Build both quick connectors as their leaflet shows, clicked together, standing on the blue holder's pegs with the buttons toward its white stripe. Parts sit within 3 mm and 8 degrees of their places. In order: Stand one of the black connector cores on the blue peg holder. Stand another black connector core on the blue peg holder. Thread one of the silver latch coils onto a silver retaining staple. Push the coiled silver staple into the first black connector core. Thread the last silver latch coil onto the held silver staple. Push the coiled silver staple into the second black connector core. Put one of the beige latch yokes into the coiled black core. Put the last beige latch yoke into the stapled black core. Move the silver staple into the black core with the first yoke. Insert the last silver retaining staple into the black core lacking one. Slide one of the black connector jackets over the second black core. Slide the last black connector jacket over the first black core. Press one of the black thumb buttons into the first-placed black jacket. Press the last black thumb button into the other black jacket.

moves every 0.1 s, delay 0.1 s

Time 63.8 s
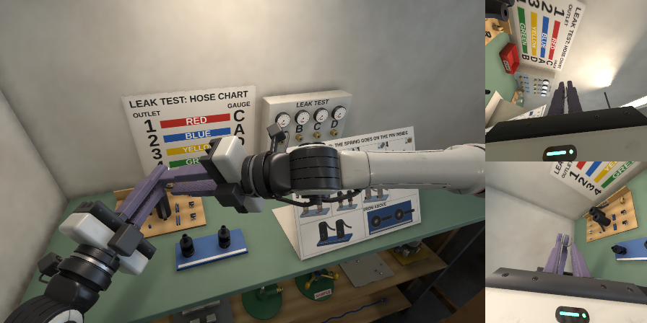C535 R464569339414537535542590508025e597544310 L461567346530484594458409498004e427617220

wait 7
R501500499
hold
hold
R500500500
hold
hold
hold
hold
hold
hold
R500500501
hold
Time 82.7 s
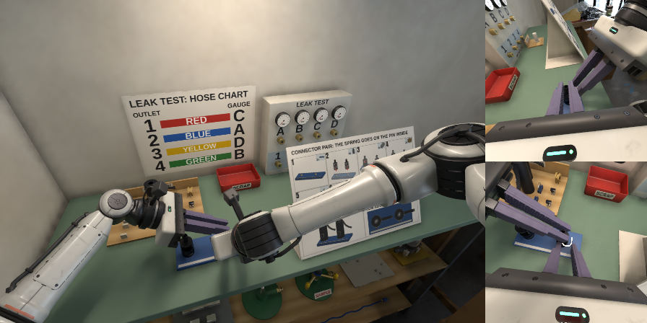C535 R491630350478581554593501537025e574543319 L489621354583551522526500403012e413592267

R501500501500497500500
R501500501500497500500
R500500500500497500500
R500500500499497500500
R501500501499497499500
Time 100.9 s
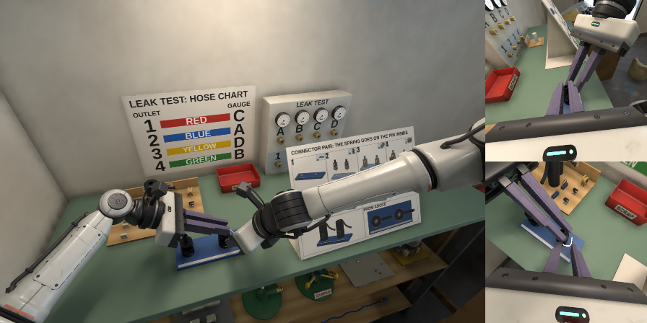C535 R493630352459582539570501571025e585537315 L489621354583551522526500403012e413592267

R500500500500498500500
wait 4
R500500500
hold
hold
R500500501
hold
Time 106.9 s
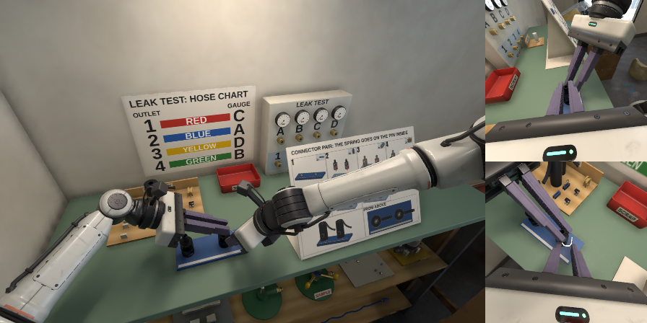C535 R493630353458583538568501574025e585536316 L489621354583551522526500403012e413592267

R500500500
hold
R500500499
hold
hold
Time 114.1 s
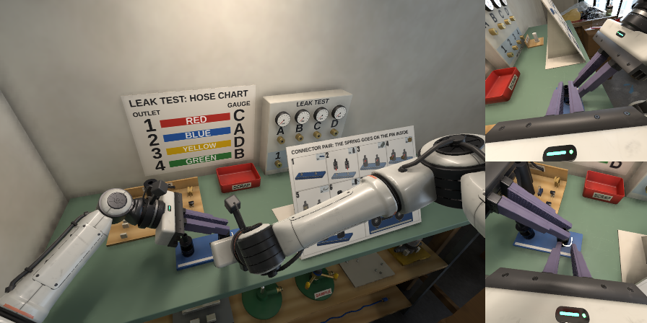C535 R491630349477578559594501535025e575547318 L489620354583551522526500403012e413592267

R500499501
R500500500499499499500
R500500500499498499500
hold
R501500501499499500500
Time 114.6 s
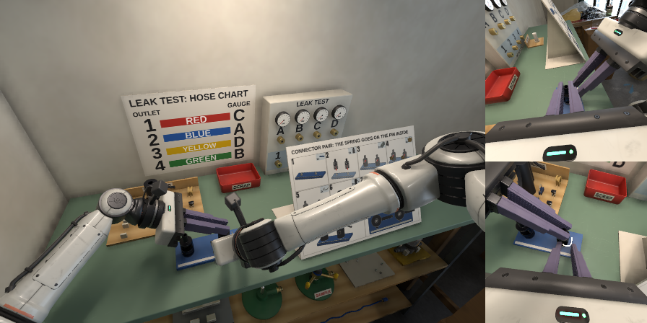C535 R491630350477579557593500538025e575546318 L489620354583551522526500403012e413592267

hold
R500500500499499500500
hold
R501500500500498499500
R501500501499498499500
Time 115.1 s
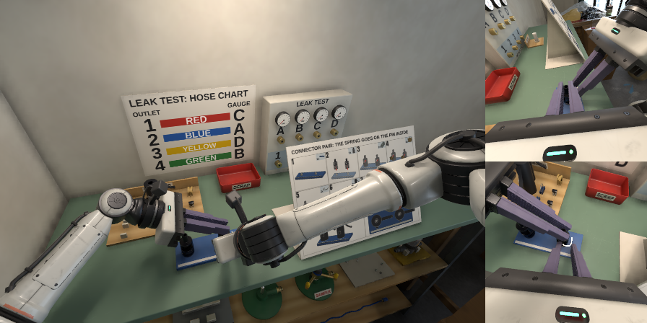C535 R492630350476580556592501539025e576545318 L489620354583551522526500403012e413592267

hold
R500499500499499500500
hold
R500500500500499500500
R500500501499498500500
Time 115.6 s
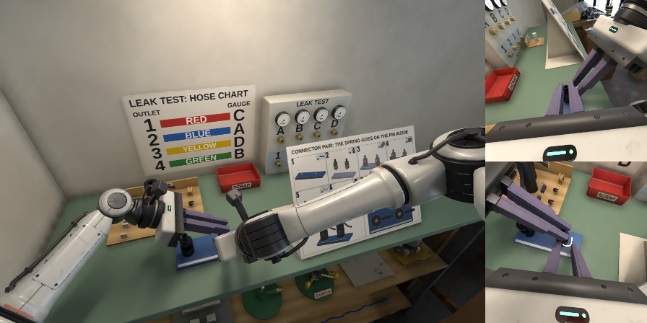C535 R492630350475581554591501541025e577544318 L489620354583551522526500403012e413592267

hold
R500500500499499500500
R500500500500498499500
R501500500500498499500
R501500500499498500500
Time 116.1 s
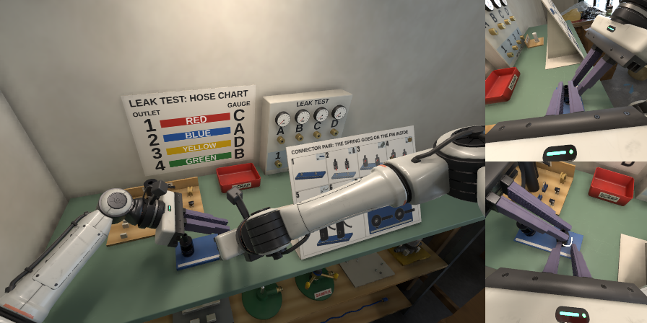C535 R492630350474581552590500544025e578543318 L489620354583551522526500403012e413592267

hold
R500500501500498500500
R500500501500498500500
R500499500500498500500
R500500500500498500500
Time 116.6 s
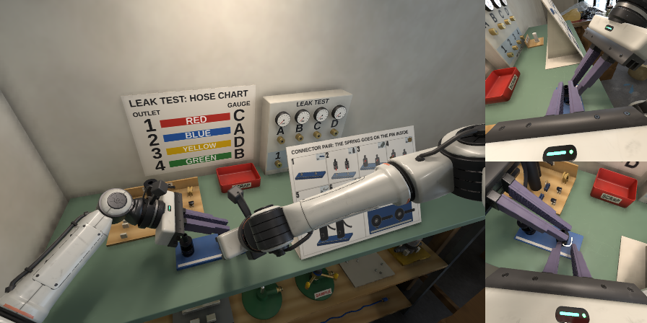C535 R492630351472582551588501547025e579543317 L489620354583551522526500403012e413592267

R500500500499498500500
R501500501499498499500
R501500501500498499500
R500500500500498500500
R500500500500498500500
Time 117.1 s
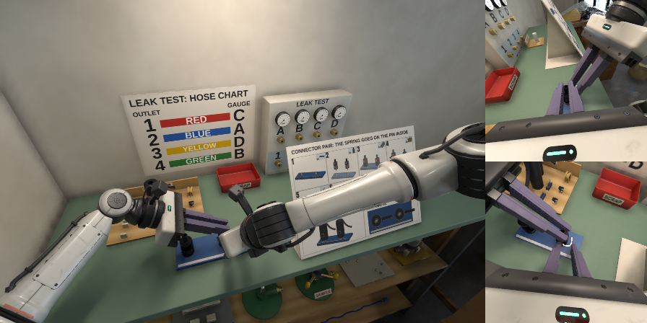C535 R492630351471582549586500551025e580542317 L489620354583551522526500403012e413592267

hold
hold
hold
hold
hold
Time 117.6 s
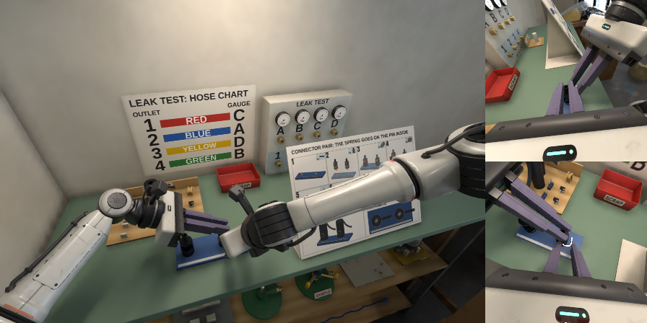C535 R492630351470582548585500552025e580542317 L489620354583551522526500403012e413592267

hold
R500500500500499500500
hold
R501500500500499500500
hold
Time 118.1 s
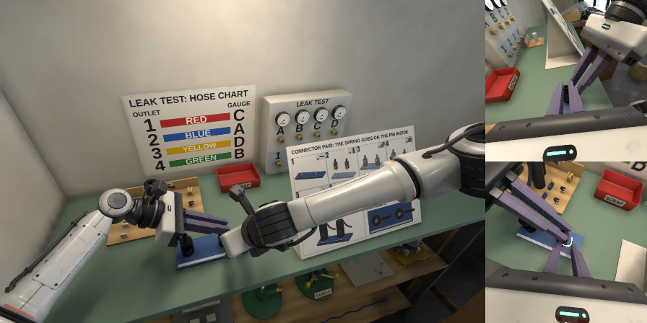C535 R492630351470582548585500553025e581542317 L489620354583552522526500403012e413592267

R500500500500499500500
hold
R500500501500499500500
hold
R501500500499499500500
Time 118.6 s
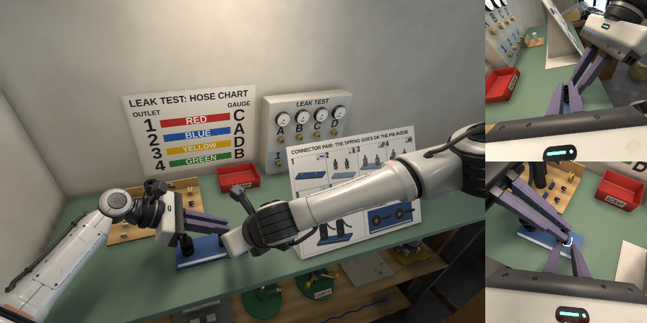C535 R492629351469582548584500555025e581541317 L489620354583551522526500403012e413592267

hold
R500500500500499500500
hold
R500500500500499500500
R500500500500499500500
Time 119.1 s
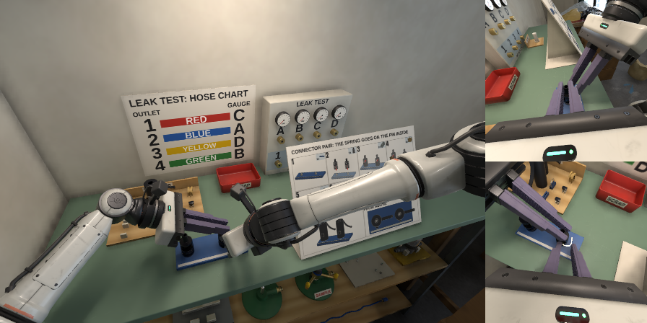C535 R493630351468583547583501556025e582541317 L489620354583551522526500403012e413592267

R500499500500499500500
R500499501500499500500
R500500500500499500500
R500500500500498500500
R500500500
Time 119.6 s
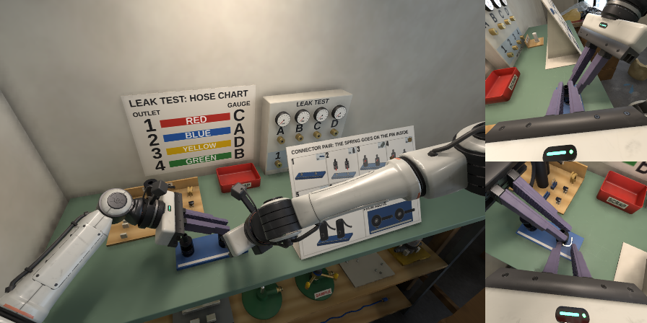C535 R493629351467583546582501557025e582541317 L489620354583551522526500403012e413592267

R501500501500499500500e500496500
R500500501500498500500
R500500500500498500500
R501500500500498500500
R500500500500498500500
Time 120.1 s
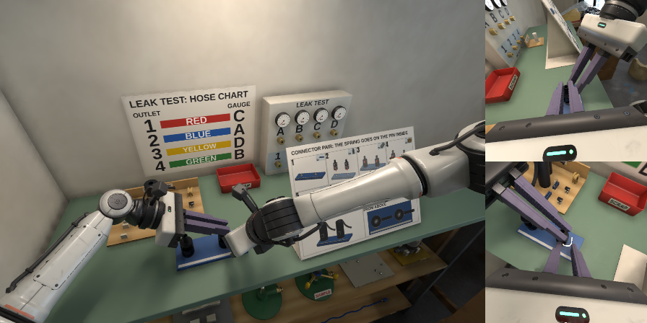C535 R493630351466583545580501560025e583540316 L489621354583551522526500403012e413592267

R500500500500498500500
hold
R500500500500498500500
R500500500500498500500
R501500501500498500500
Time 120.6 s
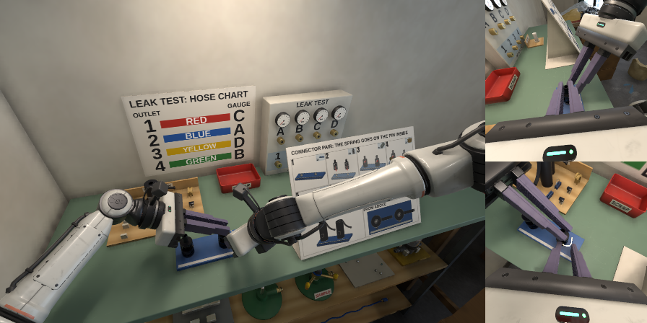C535 R493630351464583544578500563025e584540316 L489621354583551522526500403012e413592267

R501500501500497500500
R500500501500497500500
R500500501500497500500
R500500501500496500500
R500500501500496500500
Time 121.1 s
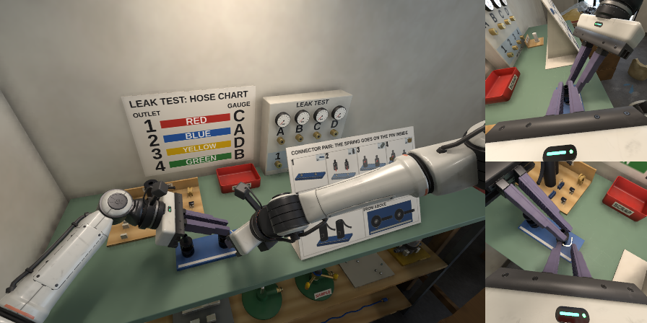C535 R493630352462583541574500568025e585538316 L489621354583551522526500403012e413592267

R500500501500497500500
R500500500500497500500
R500500500500496500500
hold
hold
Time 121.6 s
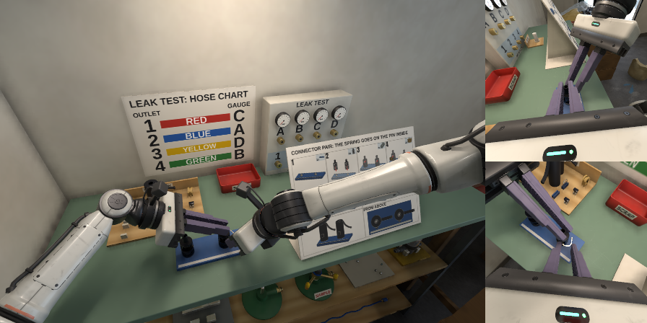C535 R493630352459582539569500572025e586537315 L489621354583552522526500403012e413592267

hold
hold
hold
R500500500 L500500500500500500515
L500500500500500500512
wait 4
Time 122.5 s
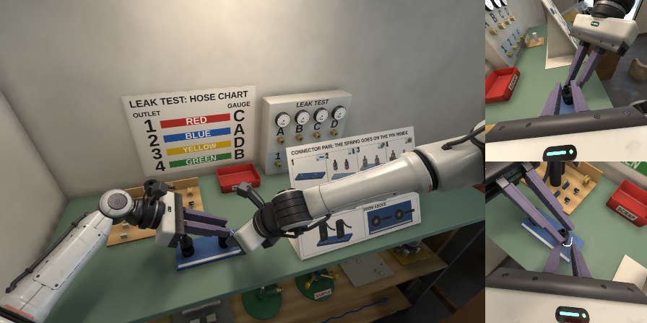C535 R493630352459583539569500573025e586537315 L489621354583552522526500403024e413592267

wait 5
R500500501
hold
hold
hold
hold
R499500501
hold
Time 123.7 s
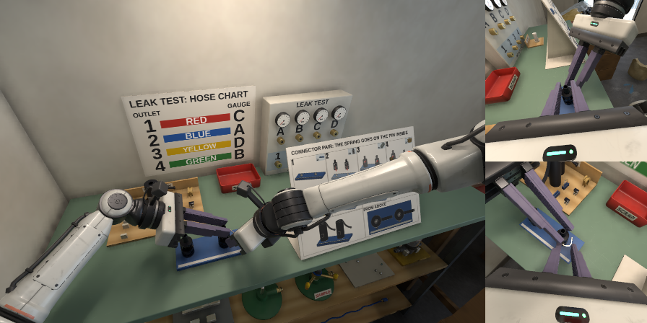C535 R493630352459583539569500572025e585537315 L489621354583552522526500403024e413592267

hold
hold
hold
hold
hold
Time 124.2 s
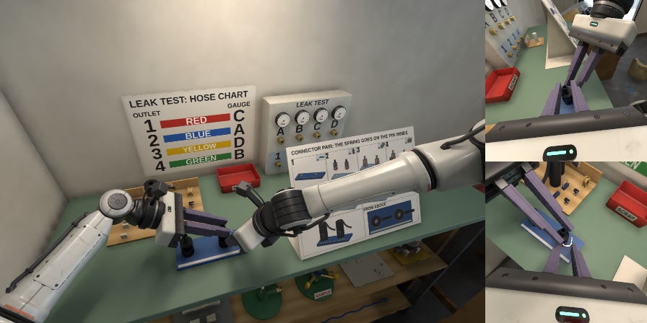C535 R493630353459583539569500573025e585537315 L489621354583552522526500403024e413592267

hold
hold
R500500501
hold
hold
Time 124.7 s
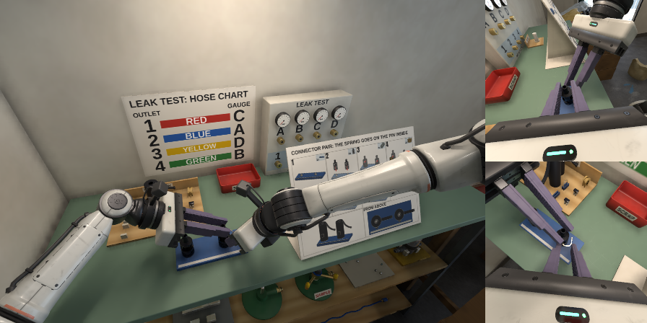C535 R493630353459583539569501573025e585537315 L489621354583552522526500403024e413592267

hold
hold
hold
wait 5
R500500501
hold
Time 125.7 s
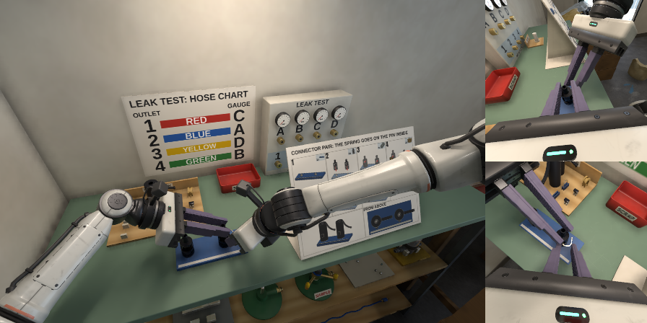C535 R493630353459583539569501573025e585537315 L489621354583552522526500403024e413592267

hold
hold
hold
R499500500
hold
hold
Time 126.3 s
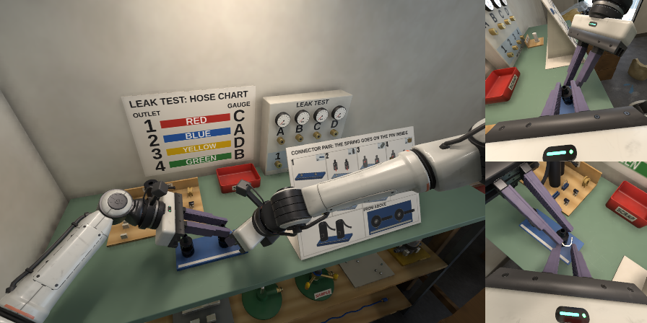C535 R493630353459583539569500573025e585537316 L489621354583552522526500403024e413592267

hold
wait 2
R501500500
R501500499
hold
hold
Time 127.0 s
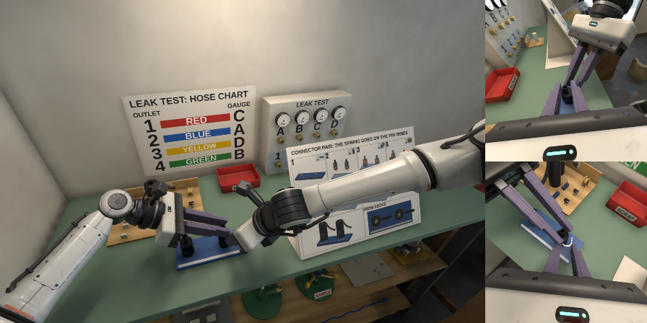C535 R493630353459582539569500573025e585537315 L489621354583552522526500403024e413592267

R500500499
hold
hold
R501500499
hold
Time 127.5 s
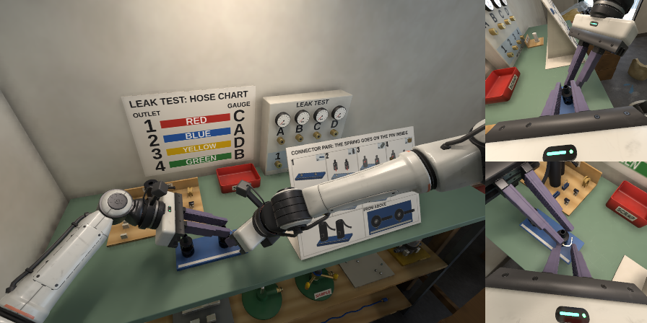C535 R493630352459583539569501573025e585537315 L489621354583552522526500403024e413592267

hold
R500501499
hold
R500500499
hold
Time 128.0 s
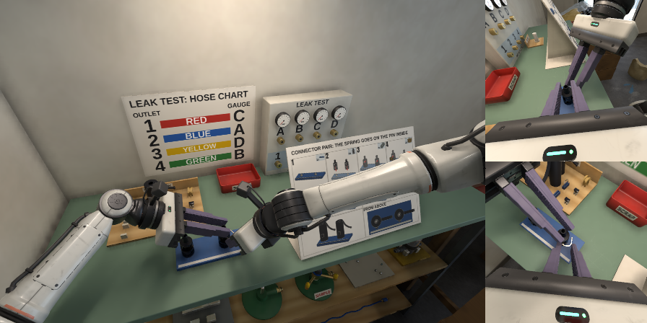C535 R493630352459583539569500573025e586538315 L489621354583552522526500403024e413592267

hold
hold
hold
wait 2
L500500500500500500493
hold
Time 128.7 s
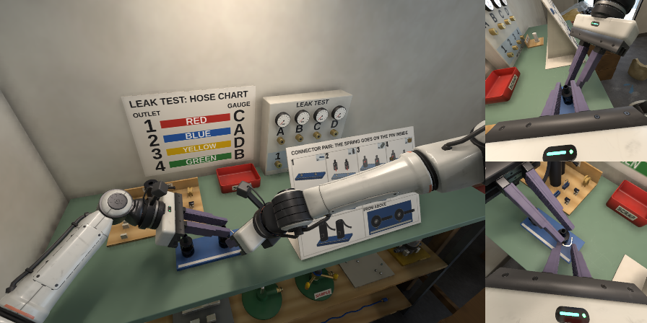C535 R493630352459583539569500572025e586537315 L489621354583552522526500403024e413592267

hold
L500500500500500500493
L500500500500500500493
L500500500500500500495
hold
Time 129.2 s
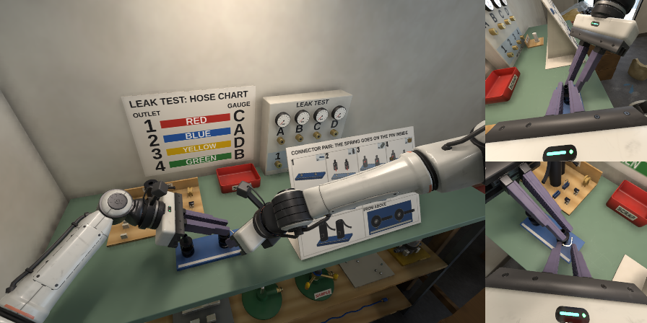C535 R493630352459583539569500573025e586537315 L489621354583552522526500403012e413592267

L500500500500500500496
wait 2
R500500501500499500500
R500500501500497500500
R501500501500496500500
R501500501500496500500
